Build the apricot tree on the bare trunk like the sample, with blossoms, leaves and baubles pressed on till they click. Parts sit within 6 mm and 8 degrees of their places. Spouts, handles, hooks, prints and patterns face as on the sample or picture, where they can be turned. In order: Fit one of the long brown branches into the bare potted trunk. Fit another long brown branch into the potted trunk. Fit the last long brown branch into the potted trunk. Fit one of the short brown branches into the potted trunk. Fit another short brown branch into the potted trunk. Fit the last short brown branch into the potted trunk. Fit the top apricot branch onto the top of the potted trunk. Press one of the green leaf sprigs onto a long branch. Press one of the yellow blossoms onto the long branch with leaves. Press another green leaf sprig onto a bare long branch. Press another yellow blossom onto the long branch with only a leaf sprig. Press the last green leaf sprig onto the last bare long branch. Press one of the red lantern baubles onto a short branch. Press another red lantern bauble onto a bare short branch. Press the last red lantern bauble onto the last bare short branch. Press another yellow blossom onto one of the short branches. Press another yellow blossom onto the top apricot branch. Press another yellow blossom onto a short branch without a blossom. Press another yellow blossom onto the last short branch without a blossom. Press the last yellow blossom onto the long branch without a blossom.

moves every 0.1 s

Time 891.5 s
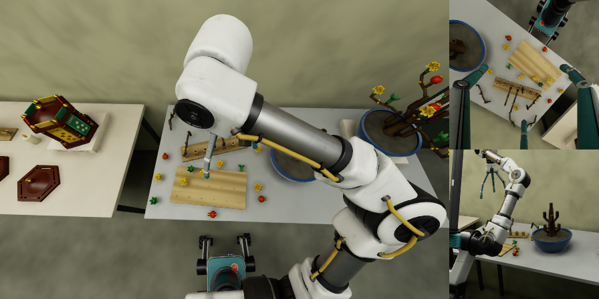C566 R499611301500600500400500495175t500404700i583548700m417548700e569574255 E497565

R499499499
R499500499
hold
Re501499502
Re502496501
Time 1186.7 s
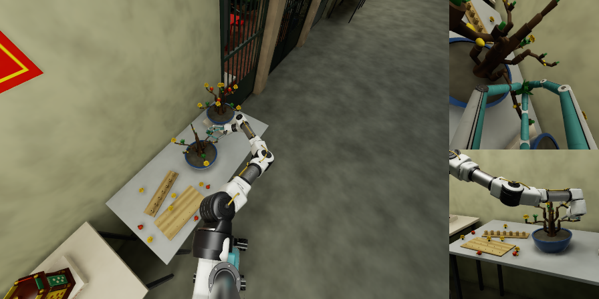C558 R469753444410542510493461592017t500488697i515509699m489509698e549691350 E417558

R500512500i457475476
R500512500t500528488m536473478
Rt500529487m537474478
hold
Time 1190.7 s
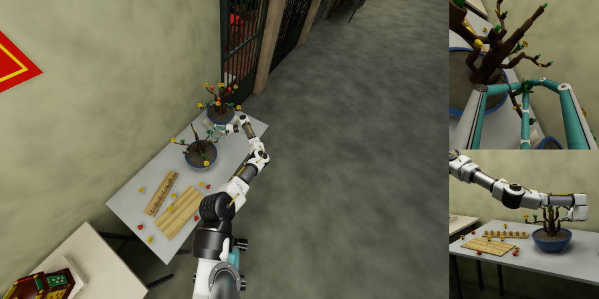C559 R470751444405532508497468595018t500486698i518506699m491510698e545695351 E417558

Rt500509497i485493495m511492495
Rt500510497
R499498497i485492495m510492496
hold
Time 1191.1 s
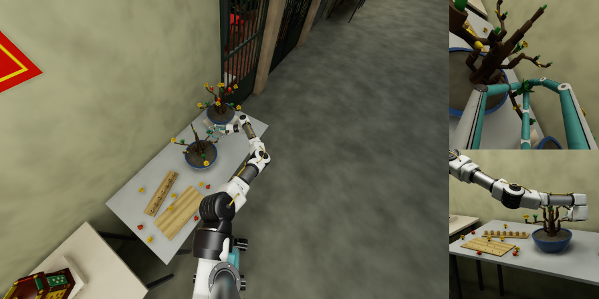C559 R470751444405532508497468595019t500486698i519506700m491510698e546694350 E417558

hold
R499500498
R500503499t500507498i489494497m508494497
Rt500502499i496498499m503498499
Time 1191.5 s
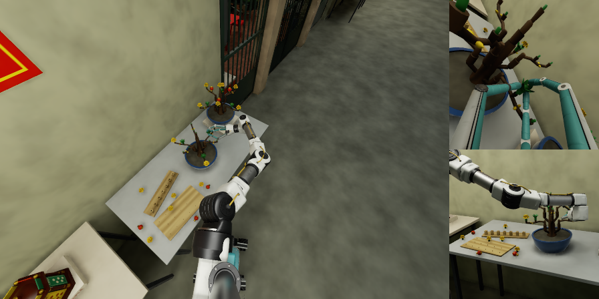C559 R470751444405532508497468595019t500486698i519506700m491510698e545695350 E417558

Rt500499500i500501500m499500500
Rt500499500i501501500m499501500
Rt500499500i501501500m498501500
Rt500498500i502501500m498501500
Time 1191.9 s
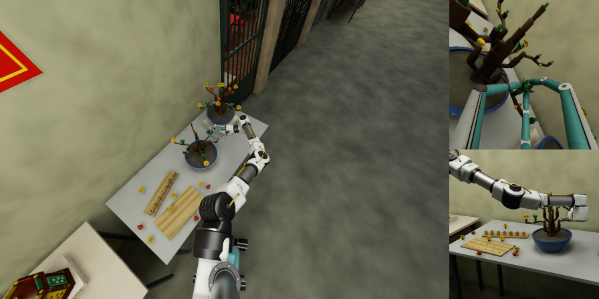C559 R470752444405532508497468595023t500484698i521507700m490511698e545695351 E417558

Rt500494500i504503499m493503500
Rt500489501i506506499m488504501
Rt500490501i504506499m488503501
Rt500493501i501504500m492501501
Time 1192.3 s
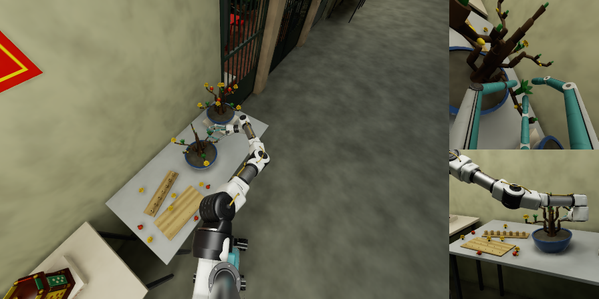C559 R470752444405532508497468595041t500474699i526513699m479515699e545695351 E417558

hold
Rm498500500
hold
Ri500501500m499500500
hold
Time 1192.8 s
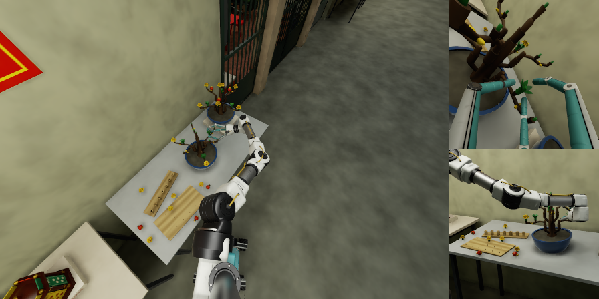C559 R470752444405532508497468595046t500471699i526515699m475515699e545695351 E417558

hold
hold
hold
R498498497
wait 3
R506496497
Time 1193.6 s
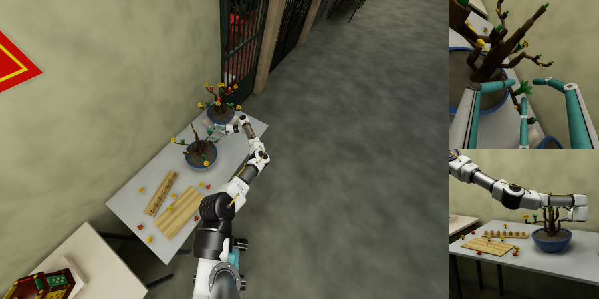C559 R470752444405532508497468595046t500471699i526515699m475515699e545695351 E417558

R512493496e497494505
R517488496498501497500
R516483496495502493500
R508480497489504484500
